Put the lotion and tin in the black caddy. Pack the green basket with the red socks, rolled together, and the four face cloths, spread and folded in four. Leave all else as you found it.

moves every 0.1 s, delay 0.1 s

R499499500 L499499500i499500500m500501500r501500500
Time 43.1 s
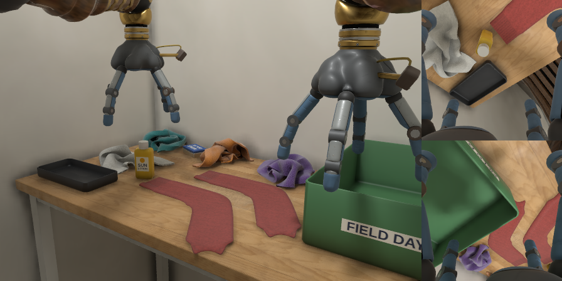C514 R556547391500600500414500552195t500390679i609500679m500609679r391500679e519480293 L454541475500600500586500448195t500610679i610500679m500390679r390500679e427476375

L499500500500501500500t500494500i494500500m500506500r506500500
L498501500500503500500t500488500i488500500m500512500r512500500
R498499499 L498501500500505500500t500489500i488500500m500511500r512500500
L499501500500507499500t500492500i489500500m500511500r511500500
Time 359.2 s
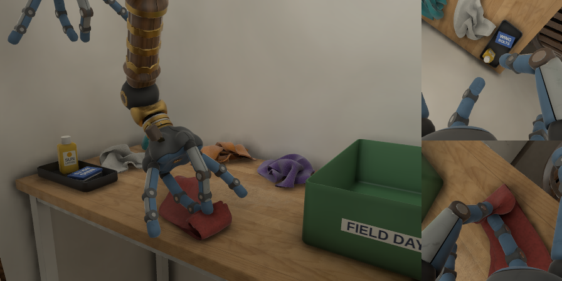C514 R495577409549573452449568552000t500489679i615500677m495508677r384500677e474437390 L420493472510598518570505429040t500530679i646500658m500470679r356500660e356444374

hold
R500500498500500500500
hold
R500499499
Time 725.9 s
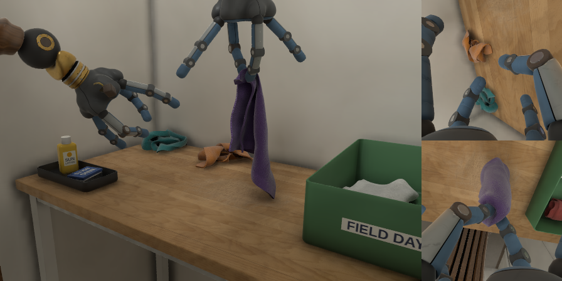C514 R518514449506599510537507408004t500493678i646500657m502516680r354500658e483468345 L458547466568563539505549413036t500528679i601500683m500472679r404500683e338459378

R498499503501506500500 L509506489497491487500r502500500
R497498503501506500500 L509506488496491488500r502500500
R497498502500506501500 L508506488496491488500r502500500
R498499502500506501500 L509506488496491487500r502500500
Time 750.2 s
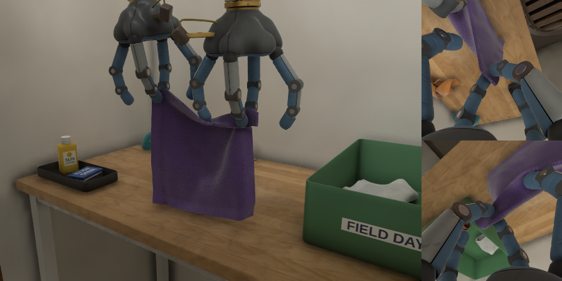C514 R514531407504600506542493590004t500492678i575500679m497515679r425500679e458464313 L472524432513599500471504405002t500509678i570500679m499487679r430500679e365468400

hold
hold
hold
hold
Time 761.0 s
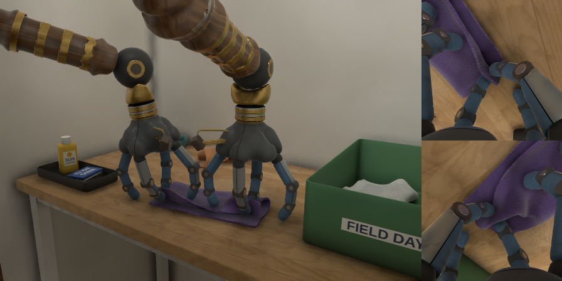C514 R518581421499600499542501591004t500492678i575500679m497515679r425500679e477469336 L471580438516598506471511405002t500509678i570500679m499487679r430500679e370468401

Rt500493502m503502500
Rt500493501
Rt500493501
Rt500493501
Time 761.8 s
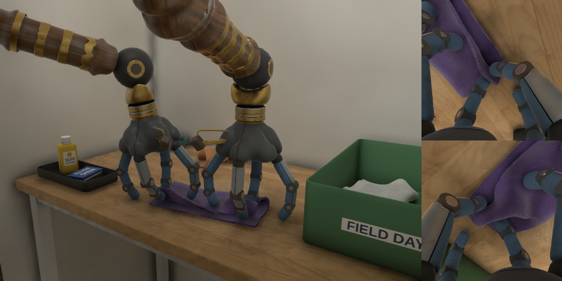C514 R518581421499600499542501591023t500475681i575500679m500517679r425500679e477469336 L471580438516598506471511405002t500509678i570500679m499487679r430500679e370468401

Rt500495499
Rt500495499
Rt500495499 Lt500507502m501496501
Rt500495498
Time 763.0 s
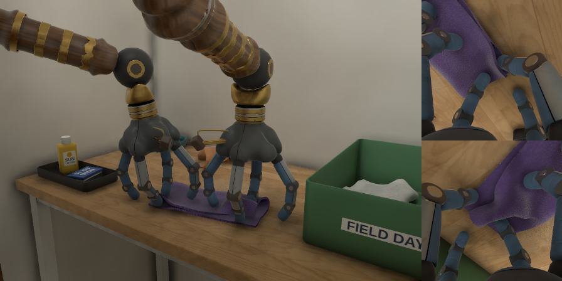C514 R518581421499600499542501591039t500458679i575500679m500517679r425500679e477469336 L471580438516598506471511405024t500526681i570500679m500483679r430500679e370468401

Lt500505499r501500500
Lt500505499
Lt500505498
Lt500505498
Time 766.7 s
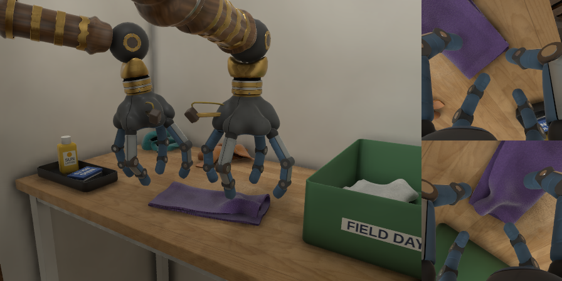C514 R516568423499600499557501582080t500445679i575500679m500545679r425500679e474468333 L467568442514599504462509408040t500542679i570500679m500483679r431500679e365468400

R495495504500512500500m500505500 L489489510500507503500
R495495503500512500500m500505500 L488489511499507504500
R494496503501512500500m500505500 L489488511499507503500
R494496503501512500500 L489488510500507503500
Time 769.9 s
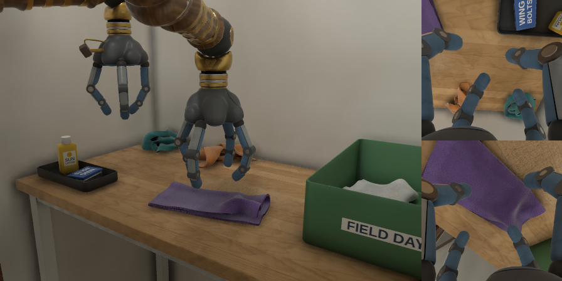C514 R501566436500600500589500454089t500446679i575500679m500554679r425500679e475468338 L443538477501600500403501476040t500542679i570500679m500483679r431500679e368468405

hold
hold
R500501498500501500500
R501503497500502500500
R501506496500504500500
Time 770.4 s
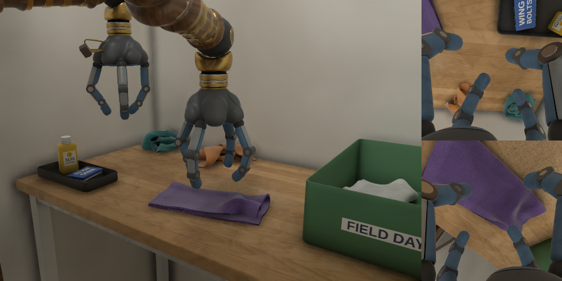C514 R501566435500600500588500453089t500446679i575500679m500554679r425500679e475468338 L443538477501600500403500476040t500542679i570500679m500483679r431500679e368468405

R501508495500505500500
R501509494501506500500
R501509494501507500500
R501510494500506500500
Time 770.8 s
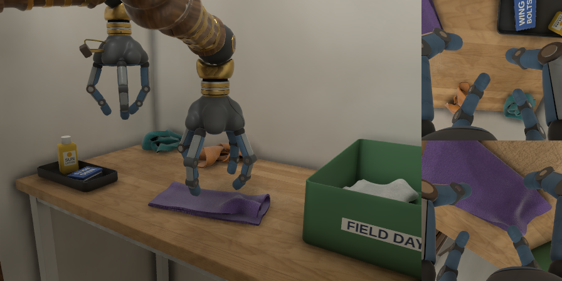C514 R501570434500600500584500446089t500446679i575500679m500554679r425500679e475468338 L443538477500600500403500476040t500542679i570500679m500483679r431500679e368468405

R501512495500504500500
R500513497500502500500
R500514499500501500500
R500513499
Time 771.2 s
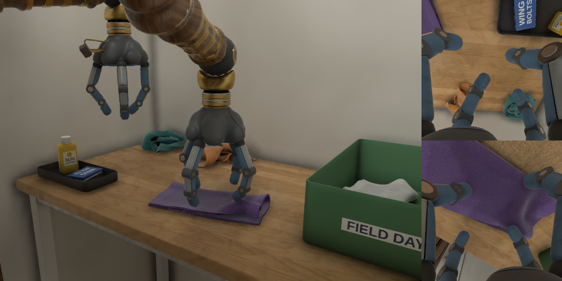C514 R502576432500600500581500441089t500446679i575500679m500554679r425500679e475468338 L443538477501600500403500476040t500542679i570500679m500483679r431500679e368468405

R500511499
R499509499
R499506499
R500503499
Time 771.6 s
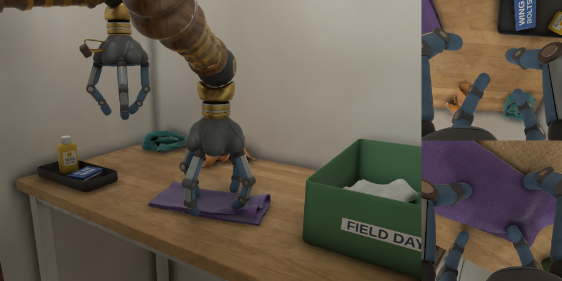C514 R502581432500600500581500441089t500446679i575500679m500554679r425500679e477469340 L443538477500600500403500476040t500542679i570500679m500483679r431500679e368468405

hold
hold
Rm500508501
Rm500509501
Rm500509501
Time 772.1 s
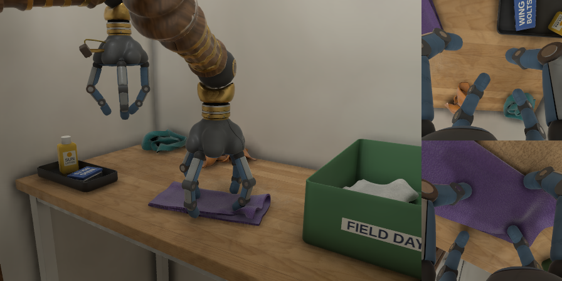C514 R502581432500600500581500441091t500446679i575500679m500556679r425500679e477469340 L443538477501600500403500476040t500542679i570500679m500483679r431500679e368468405

Rm500509501
Rm500509501
Rm500509501
Rm500508500
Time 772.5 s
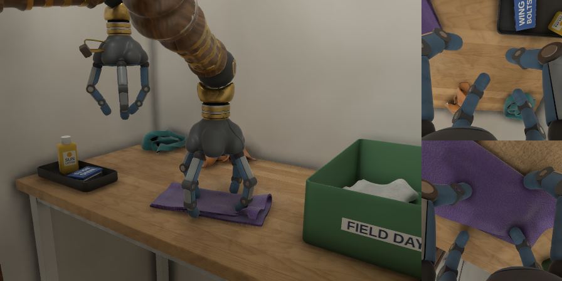C514 R502581432500600500581500441098t500446679i575500679m500563679r425500679e477469340 L443538477501600500403500476040t500542679i570500679m500483679r431500679e368468405

Rm500508500
Rm500508500
Rm500508500
Rm500508500
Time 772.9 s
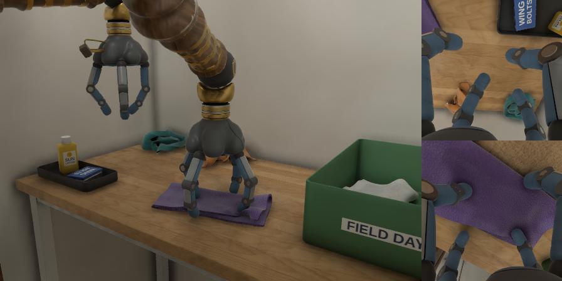C514 R502581432500600500581500441101t500446679i575500679m500567679r425500679e477469340 L443538477501600500403500476040t500542679i570500679m500483679r431500679e368468405

hold
hold
hold
R500498498
R500495498
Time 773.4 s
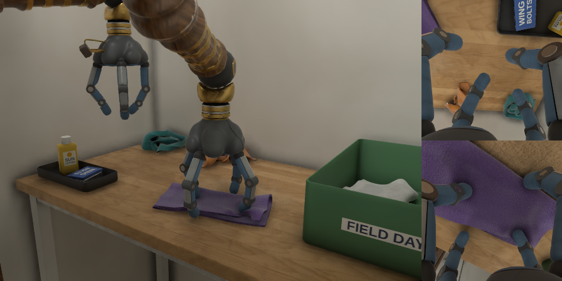C514 R502581432500600500581500441105t500446679i575500679m500570679r425500679e477469340 L443538477501600500403500476040t500542679i570500679m500483679r431500679e368468405

R500492499
R500490499
R500490500500498500500
R500491501500496500500
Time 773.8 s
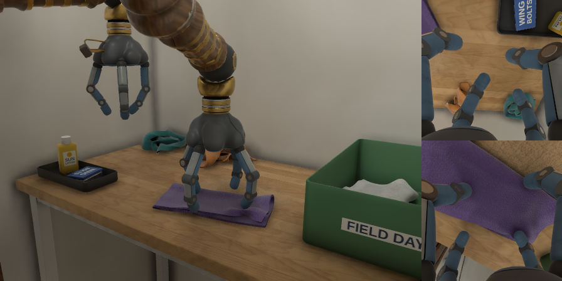C514 R502578432500600500581500442109t500446679i575500679m500575679r425500679e476468339 L443538477500600500403500476040t500542679i570500679m500483679r431500679e368468405

R501492502500495500500
R501493502500494500500
R502494503500494500500
R502494503500494500500
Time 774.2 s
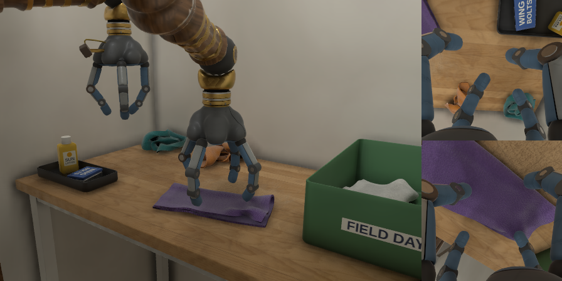C514 R502574433500600500586500449109t500446679i575500679m500575679r425500679e476468339 L443538477500600500403500476040t500542679i570500679m500483679r431500679e368468405

R501494502500494500500
R501495501500495500500
R501497501500497500500
R500498501500497500500
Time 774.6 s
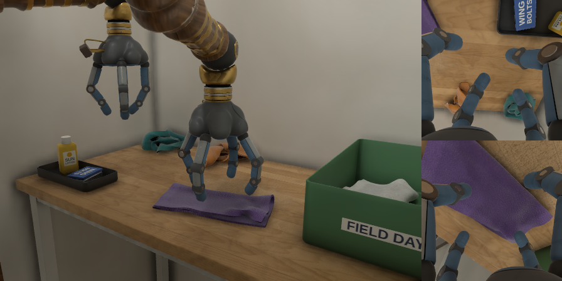C514 R503572435500600500590500456109t500446679i575500679m500575679r425500679e477469339 L443538477500600500403500476040t500542679i570500679m500483679r431500679e368468405

hold
R500499499
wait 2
Rm500491500
hold
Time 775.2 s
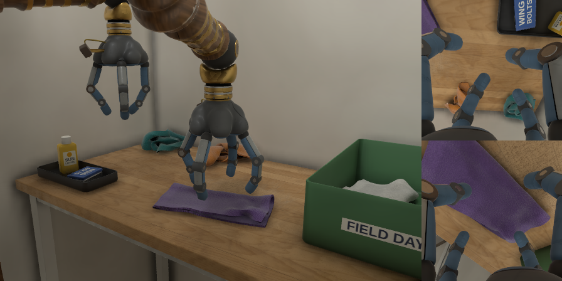C514 R503572435500600500591500458109t500446679i575500679m500574679r425500679e477469340 L443538477500600500403500476040t500542679i570500679m500483679r431500679e368468405

Rm500491500
Rm500493500
Rm500493500
Rm500493500
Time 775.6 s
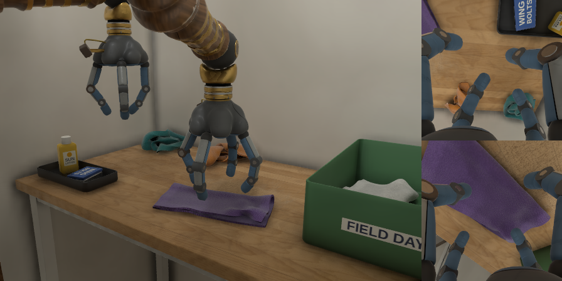C514 R503572435500600500591500458098t500446679i575500679m500563679r425500679e477469340 L443538477500600500403500476040t500542679i570500679m500483679r431500679e368468405

Rm500493500
Rm500494500
hold
hold
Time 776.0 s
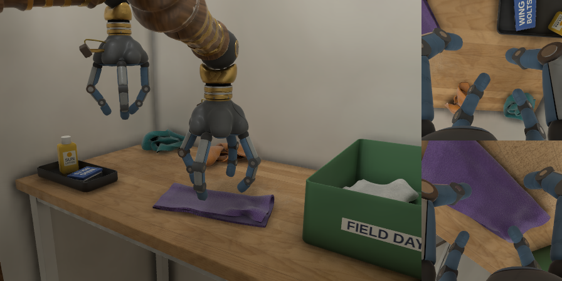C514 R503572435500600500591500458091t500446679i575500679m500556679r425500679e477469340 L443538477501600500403500476040t500542679i570500679m500483679r431500679e368468405

hold
R499501499
R499503499500499500500
R499505499500497500500
R499507499501497500500
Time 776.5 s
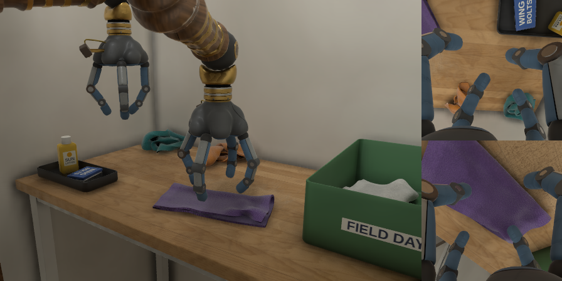C514 R503573435500600500591500458089t500446679i575500679m500555679r425500679e477469340 L443538477501600500403500476040t500542679i570500679m500483679r431500679e368468405

R499508499501497500500
R498509499500496500500
R498509499500497500500
R499509499500498500500
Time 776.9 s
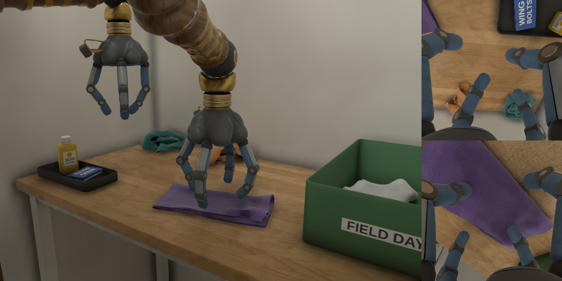C514 R502576435500600500593500463089t500446679i575500679m500555679r425500679e478469341 L443538477501600500403500476040t500542679i570500679m500483679r431500679e368468405

R500508500
R500507499
R499505499
R499504499
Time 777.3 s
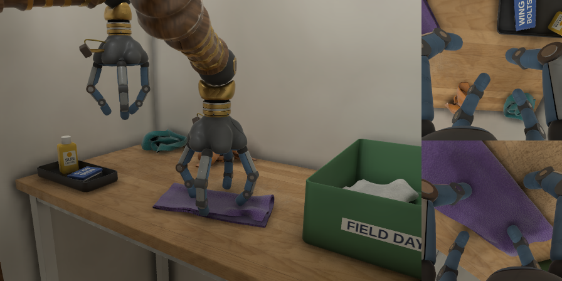C514 R502580435500600500594500465089t500446679i575500679m500555679r425500679e479469342 L443538477501600500403500476040t500542679i570500679m500483679r431500679e368468405

hold
hold
Rt500507501m500496501
Rt500505502
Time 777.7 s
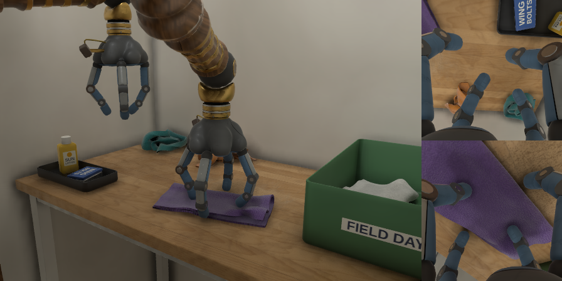C514 R502581435500600500594500465089t500446679i575500679m500555679r425500679e480468343 L443538477500600500403500476040t500542679i570500679m500483679r431500679e368468405

Rt500506501
Rt500506501m501496501
Rt500506501
Rt500507501m500496501
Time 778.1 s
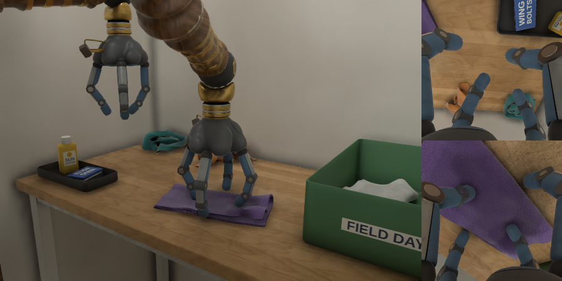C514 R502581435500600500594500465079t500453681i575500679m500552680r425500679e480468343 L443538477501600500403500476040t500542679i570500679m500483679r431500679e368468405

Rt500507501
Rt500507501m500496501
Rt500507501
Rt500507500m501496501
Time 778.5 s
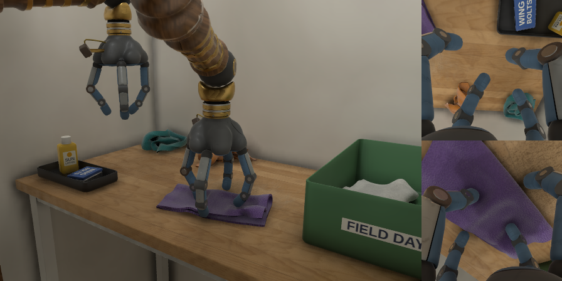C514 R502581435500600500594500465070t500460683i575500679m499550681r425500679e480468343 L443538477501600500403500476040t500542679i570500679m500483679r431500679e368468405

Rt500507500
Rt500507500m500496501
R499503498500499500500t500507500
Rt500507500
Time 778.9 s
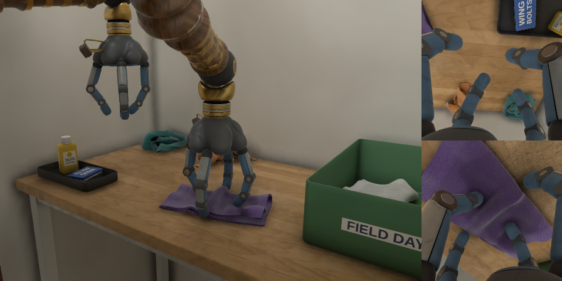C514 R502581435500600500594500465061t500468683i575500679m499548683r425500679e480468343 L443538477501600500403500476040t500542679i570500679m500483679r431500679e368468405

Rt500507500m501496501
Rt500508499
Rt500510498
R499504498t500511496m501496501
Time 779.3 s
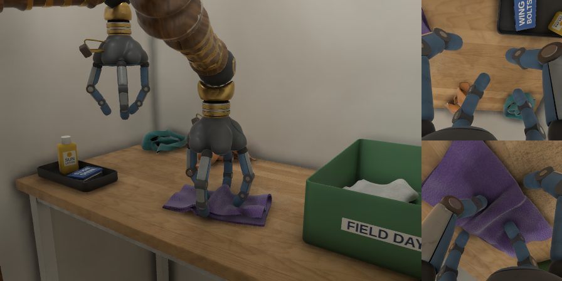C514 R502581435500600500594500466050t500477683i575500679m499547684r425500679e480468342 L443538477501600500403500476040t500542679i570500679m500483679r431500679e368468405

Rt500511496
Rt500511495
Rt500510496m501496501
Rt500507497
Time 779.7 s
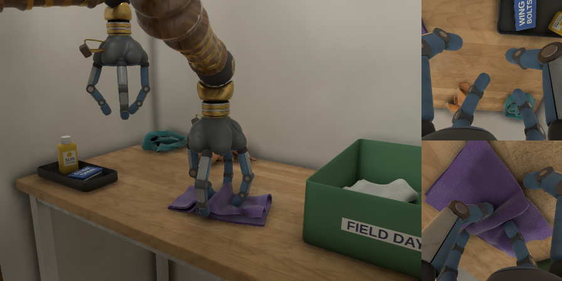C514 R502581435501600500594499466035t500492677i575500679m499546684r425500679e480468343 L443538477501600500403500476040t500542679i570500679m500483679r431500679e368468405

hold
hold
hold
Rt500501499
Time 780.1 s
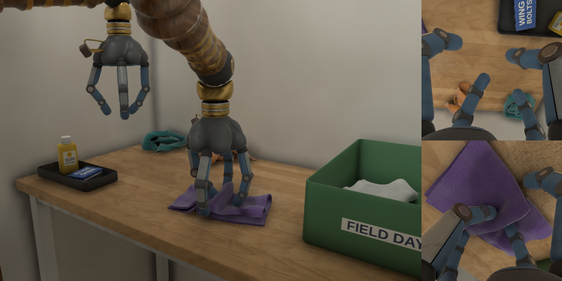C514 R502581435502600499594498466029t500497675i575500679m499546685r425500679e480468343 L443538477501600500403500476040t500542679i570500679m500483679r431500679e368468405

Rt500502498
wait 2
Rt500501498
Rt500501498
R498502498t500502498
Rt500503498
R499502498m501495500
Rt500501499
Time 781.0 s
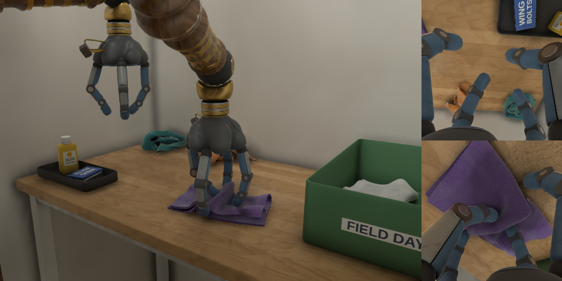C514 R502580435501600500594498466026t500500671i575500679m500546685r425500679e479469342 L443538477501600500403500476040t500542679i570500679m500483679r431500679e368468405

hold
Rm500494500
Rm500491498r491500500
Rm500496500
Rm500496500r491500499
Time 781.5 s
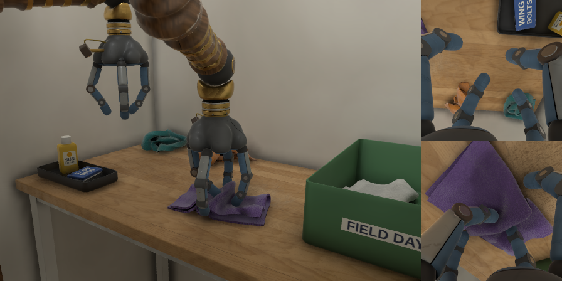C514 R502580435501600500594499466022t500501670i575500679m500542686r423500679e479469342 L443538477501600500403500476040t500542679i570500679m500483679r431500679e368468405

Rm500496500r492500499
Rm500496500r494500500
hold
Rm500496500r497500500
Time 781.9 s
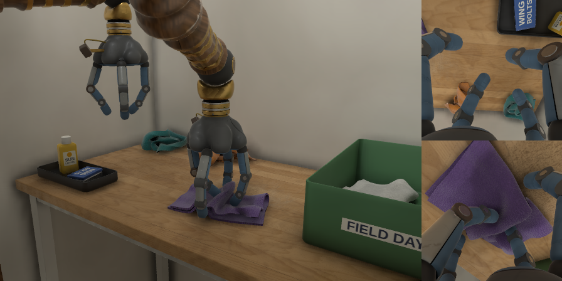C514 R502580435501600500594499466020t500501670i575500679m500540686r412500678e479469342 L443538477501600500403500476040t500542679i570500679m500483679r431500679e368468405

Rr497500500
Rm500495500r497500500
Rr497500500
Rm500494499r497500500
Rm500493499
hold
Rm500494499
